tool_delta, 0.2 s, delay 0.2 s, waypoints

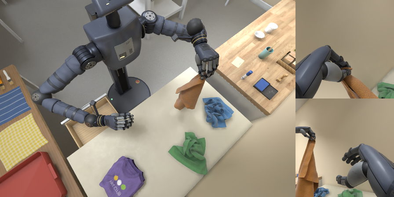R -84 733 205, 93 23 29, 35 -79 -50, 44, tips 15 17 124, 21 76 125, 4 76 125, -13 77 121, -28 79 109. L 253 528 327, 17 74 -65, -17 67 72, 0, tips 17 -39 125, 22 -51 126, 5 -49 125, -13 -47 121, -27 -49 109. Base. Camera 1839, 2 92 38, 100 -2 0

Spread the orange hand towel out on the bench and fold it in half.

R522529524476529524499t500499500m500500500r500500500l500499500 L500500500499500501500t503462480i496523489m500509495l500500500 B500500500
